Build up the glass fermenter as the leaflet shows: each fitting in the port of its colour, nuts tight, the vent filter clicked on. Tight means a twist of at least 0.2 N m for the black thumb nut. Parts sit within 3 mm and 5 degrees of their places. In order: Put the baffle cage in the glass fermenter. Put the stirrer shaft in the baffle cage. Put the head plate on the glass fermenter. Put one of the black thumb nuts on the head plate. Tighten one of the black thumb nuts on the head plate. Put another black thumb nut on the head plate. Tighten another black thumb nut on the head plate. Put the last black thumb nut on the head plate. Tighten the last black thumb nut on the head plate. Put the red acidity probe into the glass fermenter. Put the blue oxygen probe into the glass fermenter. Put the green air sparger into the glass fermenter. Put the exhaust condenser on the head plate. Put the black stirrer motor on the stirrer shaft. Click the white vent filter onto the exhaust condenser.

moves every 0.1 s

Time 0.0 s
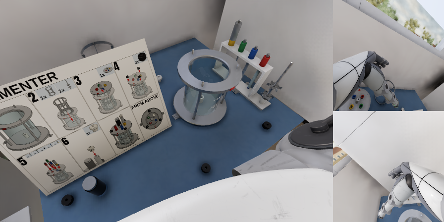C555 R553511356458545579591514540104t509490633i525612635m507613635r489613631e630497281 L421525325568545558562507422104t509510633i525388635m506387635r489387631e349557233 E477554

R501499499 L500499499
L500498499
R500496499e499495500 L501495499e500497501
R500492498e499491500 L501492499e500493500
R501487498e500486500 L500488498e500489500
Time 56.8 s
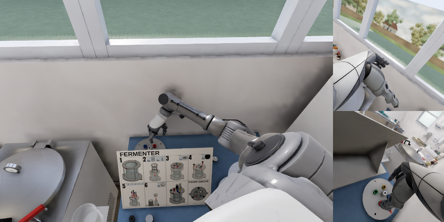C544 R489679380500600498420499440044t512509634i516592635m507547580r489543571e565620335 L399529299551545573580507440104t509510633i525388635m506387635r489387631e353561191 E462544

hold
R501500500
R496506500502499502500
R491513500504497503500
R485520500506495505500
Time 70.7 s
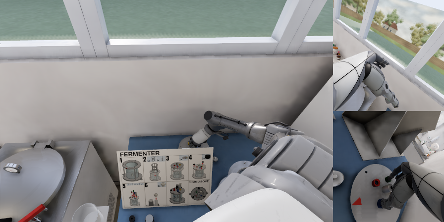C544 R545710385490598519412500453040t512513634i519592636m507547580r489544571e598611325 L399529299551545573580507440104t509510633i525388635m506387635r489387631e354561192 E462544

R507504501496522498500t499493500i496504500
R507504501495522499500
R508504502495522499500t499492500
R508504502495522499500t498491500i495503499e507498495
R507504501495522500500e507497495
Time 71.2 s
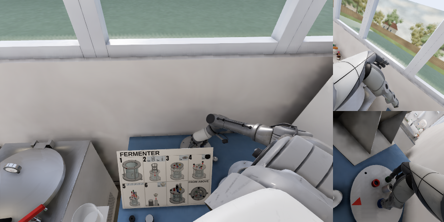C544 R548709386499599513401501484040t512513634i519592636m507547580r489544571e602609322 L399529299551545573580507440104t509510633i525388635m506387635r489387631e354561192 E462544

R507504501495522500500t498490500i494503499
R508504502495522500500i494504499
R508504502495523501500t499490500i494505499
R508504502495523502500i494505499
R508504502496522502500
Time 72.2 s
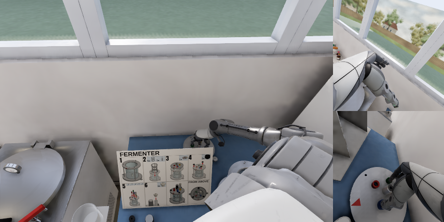C544 R551710387501600501405500532041t512511634i515589635m507547580r489544571e607607319 L399529299551545573580507440104t509510633i525388635m506387635r489387631e353561192 E462544

Ri497510499
R503502499
R503493499t499491499i498511499
R503481499500503500500
R504466500500507501500i499510499
R505458498499510502500t501503500i502498500
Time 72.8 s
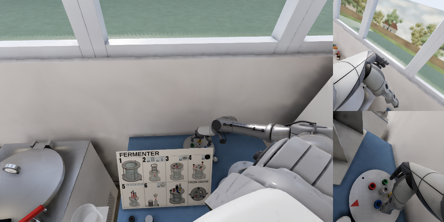C544 R552700387500600500407500538055t511502633i513600634m507547580r489544571e611601317 L399529299551545573580507440104t509510633i525388635m506387635r489387631e353561191 E462544

R506461497498514502500t501506501i503493501e522470496
R506469497498517503500t501506501i502492501e518477493
R506474497498518503500e516487486
R507475497498518503500t500502500
R507475497498519503500
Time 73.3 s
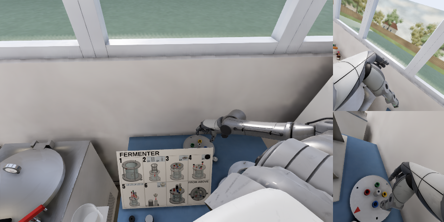C544 R556685386496600497422498563045t512509634i516592636m507547580r489544571e621591312 L399529299551545573580507440104t509510633i525388635m506387635r489387631e353561191 E462544

R507476497498519504500
R508476497498519503500
R508476497498518503500
R508476497498518503500
R508476497498519502500
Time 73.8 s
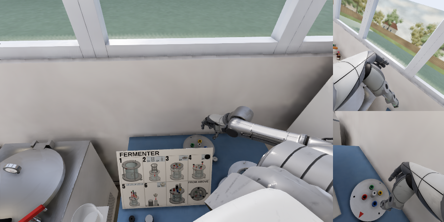C544 R559673385488599496447498585044t512509634i516592636m507547580r489544571e626596298 L399529299551545573580507440104t509510633i525388635m506387635r489387631e353562191 E462544

R508476497498519502500
R508476497498519502500
R508476497498518503500
R508477497498517502500
R506481498498514502500
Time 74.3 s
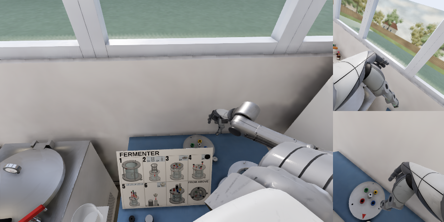C544 R563661384483598497476499597044t512509634i516592636m507547580r489544571e626602288 L399529299551545573580507440104t509510633i525388635m506387635r489387631e353562191 E462544

R504486498498511501500
R502492498499506501500
hold
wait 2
Ri501501500
Rt499495501i500506501
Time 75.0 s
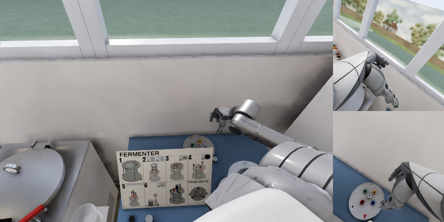C544 R563659384481598497484500599044t512509634i516593636m507547580r489544571e625604286 L399529299551545573580507440104t509510633i525388635m506387635r489387631e353562191 E462544

Rt498489501i500512501
Rt498486500i500517499
Ri500510499
Rt499492499i501507498
Rt499494499
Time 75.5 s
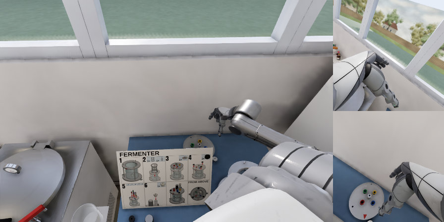C544 R563659384481598497484500599070t509493634i516610635m507547580r489544571e625604286 L399529299551545573580507440104t509510633i525388635m506387635r489387631e353562191 E462544

hold
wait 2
Li498500500m499509500r500503500
Li496500500m499532493r499526500
Li493500500m499556471r499558482
Li493500500m501552453r500563454
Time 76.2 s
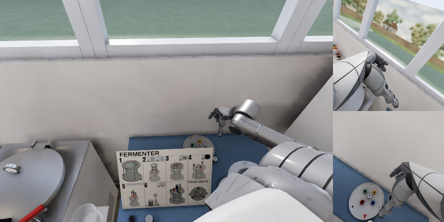C544 R563659384481598497484500599073t509490633i517612634m507547580r489544571e625604286 L399529299551545573580507440089t509510633i521388635m505421627r487416630e353562191 E462544

Lm502532454r501540446
Lr502514462
hold
Lm500501497r501501493
hold
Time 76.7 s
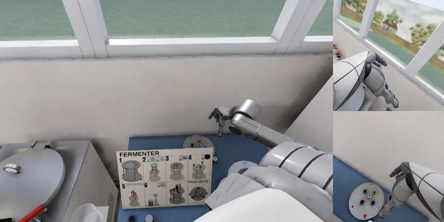C544 R563659384481598497484500599073t509490633i517612634m507547580r489544571e625604286 L399529299551545573580507440073t509510633i516388634m507453581r489457575e353562191 E462544

L501499499
L506500499500501497500
L514500499500504491500e500499501
L524501499499507484500e500498501
L532500499498510477500e500498502
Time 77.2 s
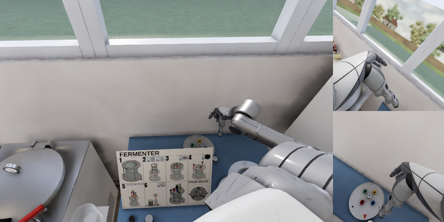C544 R563659384481598497484500599073t509490633i517612634m507547580r489544571e626604286 L405529299559539570577497436073t509510633i516388634m507453580r490457572e353561192 E462544

L540498498496512470500e500497505
L544495496493512462500e499497504
L546490495490512454500e499495504
L544486494485512447500e499496505
L537481495480511441500e499497506
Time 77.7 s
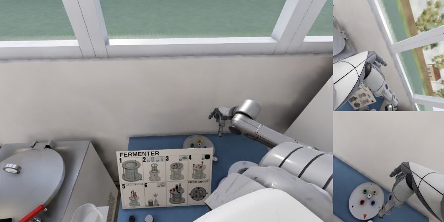C544 R563659384481598497484500599073t509490633i517612634m507547580r489544571e625604286 L428524298584495554541443429073t509510633i516388634m507453580r490457572e353558194 E462544

L527478499474509435500e499498506
L514477507468506430500e499498506
L500480516462503426500e500495507
L486488526457500423500e500496507
L473502536453496422500e500498507
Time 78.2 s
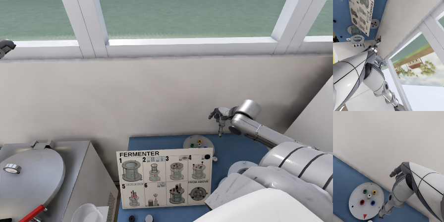C544 R563659384481598497484500599073t509490633i517612634m507547580r489544571e625604286 L431512305542444571439424476073t509510633i516388634m507453580r490457572e352554197 E462544

L463518543451492422500e499498507
R500499499 L455537545449488423500
L451556544448483424500
L449570537450478427500
L451585526451473432500
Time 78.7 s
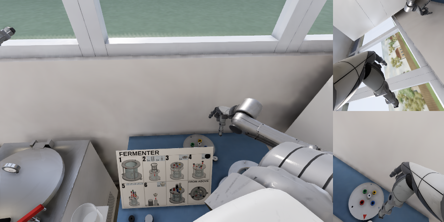C544 R563657384481598497484500599073t509490633i517612634m507547580r489544571e626603286 L407534328481517597408532477073t509510633i516388634m507453580r490457572e352550199 E462544

L454594512454469437500e500492501
Re497496500 L459596499457466444500e500491501
Re499498501 L464593487460464451500e500492501
L470588478464464459500e500493502
L475577472468466466500e500493501
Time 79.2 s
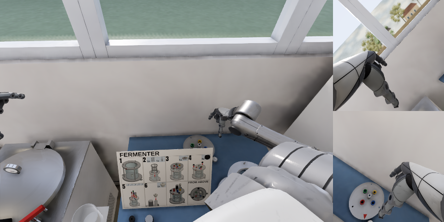C544 R563659384481598497484500599073t509490633i517612634m507547580r489544571e626604286 L388586326495589545490544411073t509510633i516388634m507453580r490457572e352549200 E462544

L480565469472469474500e500494502
L485553468476473480500e500493502
L489541471481478486500e500494502
L492529477486483490500e500496502
L496516486491490495500
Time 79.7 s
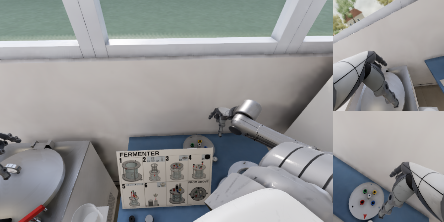C544 R563659384481598497484500599073t509490633i517612634m507547580r489544571e626603286 L382612311516598511540504408073t509510633i516388634m507453580r490457572e352547199 E462544

hold
L500501498
hold
hold
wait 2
L500499497
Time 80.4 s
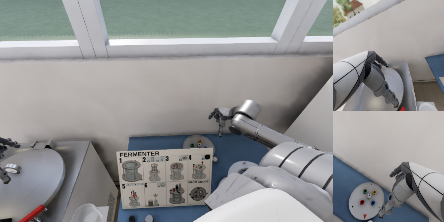C544 R563659384481598497484500599073t509490633i517612634m507547580r489544571e626603286 L381614310517598508543500410073t509510633i516388634m507453580r490457572e352547200 E462544

hold
L500499497
hold
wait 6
R499499499 B500500499
R498499500 B500500498
